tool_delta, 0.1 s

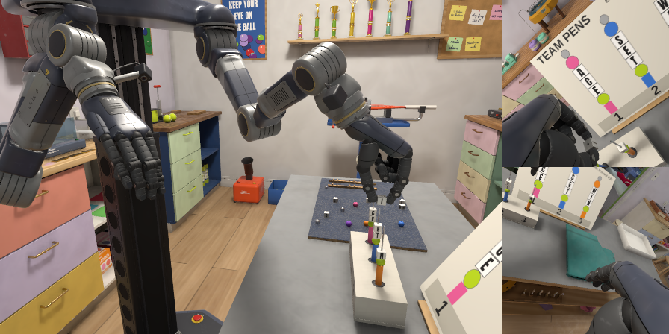R -189 163 499, 0 100 0, 75 0 -66, 96, tips 15 -12 123, 21 106 124, 4 106 125, -13 107 122, -28 104 102. L 218 200 511, 0 100 0, -97 0 25, 3, tips 16 -33 124, 16 -60 126, 7 -44 73, -10 -40 65, -21 -39 58. Base. Camera 412, 0 28 96, 100 2 0

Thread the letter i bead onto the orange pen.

R500500500500500500500 L510501510500501500498t500499500i500502499m500500500r500500501l500500500 B500500500
